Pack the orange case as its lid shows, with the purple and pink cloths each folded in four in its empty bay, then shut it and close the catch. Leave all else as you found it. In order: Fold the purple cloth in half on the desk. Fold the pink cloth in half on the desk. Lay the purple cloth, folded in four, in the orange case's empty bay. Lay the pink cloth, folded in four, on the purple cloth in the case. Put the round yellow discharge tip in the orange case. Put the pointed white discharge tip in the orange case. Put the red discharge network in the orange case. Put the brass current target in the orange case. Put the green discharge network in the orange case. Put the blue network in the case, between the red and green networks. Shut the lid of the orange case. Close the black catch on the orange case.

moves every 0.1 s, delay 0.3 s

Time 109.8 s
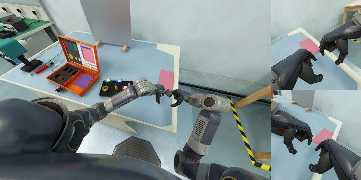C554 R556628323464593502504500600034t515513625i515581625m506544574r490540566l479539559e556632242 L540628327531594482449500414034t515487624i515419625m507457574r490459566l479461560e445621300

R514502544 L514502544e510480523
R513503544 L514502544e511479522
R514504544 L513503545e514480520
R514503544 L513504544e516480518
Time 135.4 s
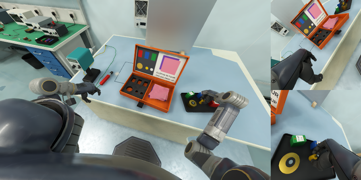C555 R620644328500600500542500591015t515530624i524560626m506560626r490540566l478539560e570629249 L435619320500600500433500425034t515486624i515420626m507456574r490460566l478461559e418626255

Rt501515496i499496498m500496497r500500497
Rt501515496i499494498m500494497l501501497
Rt501515496i499492498m500492497r500500497
R499497500r500500497l501500497
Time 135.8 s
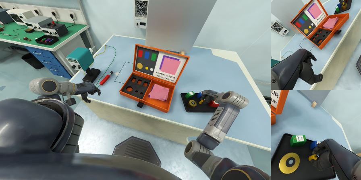C555 R620644328500600500542500591013t515531624i524559626m506559625r490540564l479539558e570629249 L435619320500600500433500425034t515486624i515420626m507456574r490460566l478461559e417626255

R500478500i498492497r500500497l500500498
R498458500i498493497r500500497l500500498
R486457502r500500497l500500498
R472469504501500501500
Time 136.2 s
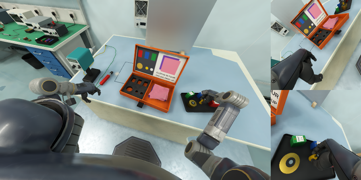C555 R620637328500600500542500591012t515531624i524558626m507559626r490540561l479540555e571628250 L435619320500600500433500425034t515486624i515420626m507456574r490460566l478461559e417626255

R459484506r500501498l500501498
R451495508502500501500
R448500509502500502500
R447501509502500502500r499501499l500501499
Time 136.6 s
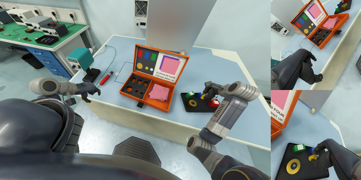C555 R606626330499600501542499591012t515531624i524558625m507559626r491541558l479540553e572626255 L435619320500600500433500425034t515486624i515420626m507456574r490460566l478461559e417626255

R447501508503500502500
R447501508503500502500
R448501509502500502500r500501499
R448501509502499502500
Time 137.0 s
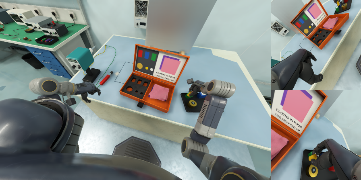C555 R582626335496600506543497590012t515531624i524558625m507559626r490542557l478541552e564629253 L435619320500600500433500425034t515486624i515420626m507456574r490460566l478461559e418626255

R448501508502499502500e494500504
R448501508502500502500e495499506
R448500509502500502500
R448500509503500502500
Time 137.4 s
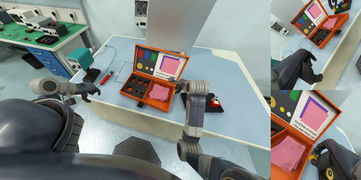C555 R562626338494600508542495591012t515531624i524558625m507559626r490542556l478541551e560629253 L435619320500600500433500425034t515486624i515420626m507456574r490460566l478461559e418626255

R448501508503500502500
R448501508502500502500
R448500508502500502500
R448501508503500502500
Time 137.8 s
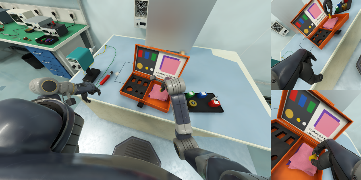C555 R539626343492599512543493590012t515531624i524558625m507559626r490542556l478541551e556628258 L435619320500600500433500425034t515486624i515420626m507456574r490460566l478461559e418626255

R448501508
R450503508502500502500
R458515507502500502500
R470526506502500501500
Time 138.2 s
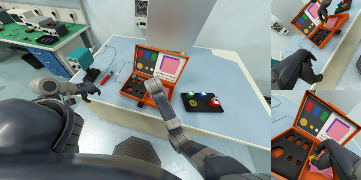C555 R516626347490598515543491590012t515531624i524558625m507559626r490542556l478541551e549624265 L435619320500600500433500425034t515486624i515420626m507456574r490460566l478461559e418626255

R485524503
R496516500
R500510499
R501506499
